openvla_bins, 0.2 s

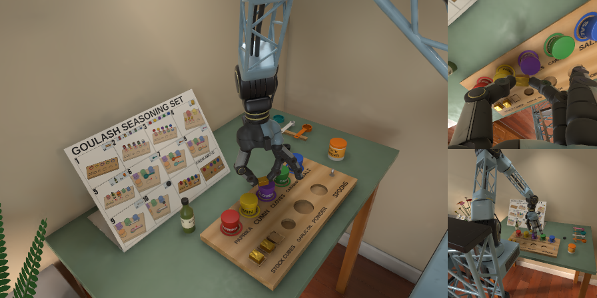R 105 76 879, 12 85 51, 96 -24 17, 24, tips 0 -25 176, 30 104 173, 0 23 178, -30 95 176. Camera 686, -5 -82 -58

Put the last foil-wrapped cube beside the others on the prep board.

134 143 108 127 167 152 15 128 128 128 128 128 128 128 128 128 128 128 128
